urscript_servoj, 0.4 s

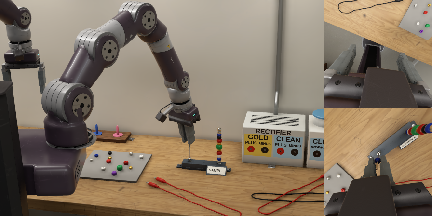R joints 41 43 15 92 1 16 -1, 422 -504 108, 18 -15 -97, -66 -75 0, 14. L joints -33 10 8 109 0 54 33, 350 -3 316, 0 0 -100, 0 -100 0, 94. Torso joints 813. Base. Camera -1230 -461 823, 94 2 -34, 1 -100 -3
servoj([0.7181, 0.7568, 0.2625, 1.6104, 0.0153, 0.2731, -0.0123]) # right
rq_move(218) # right
servoj([-0.5836, 0.1706, 0.1395, 1.8982, -0.0002, 0.9344, 0.5837]) # left
rq_move(0) # left
set_torso([0.813])
set_base([0.000, 0.000, 0.0000])

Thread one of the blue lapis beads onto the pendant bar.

servoj([0.7153, 0.7449, 0.4221, 1.6960, 0.0110, -0.1909, -0.0083]) # right
rq_move(226) # right
servoj([-0.5839, 0.1721, 0.1393, 1.8966, -0.0003, 0.9348, 0.5841]) # left
set_base([0.000, 0.000, 0.0001])
